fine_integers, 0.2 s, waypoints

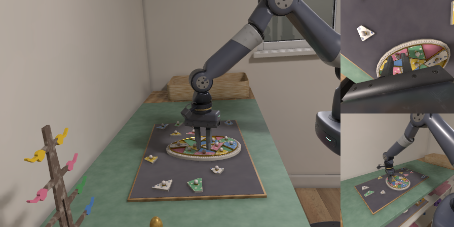R 583 87 58, 0 1 -100, 94 -33 0, 24. Base. Camera 582 1128 484, 10 -95 -28, -99 -8 -8
58309,8731,5822,-25585,-18206,-105,2375,0,0,0

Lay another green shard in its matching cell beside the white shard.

58743,11589,6345,-25096,-18867,-88,2375,-2,-4,0
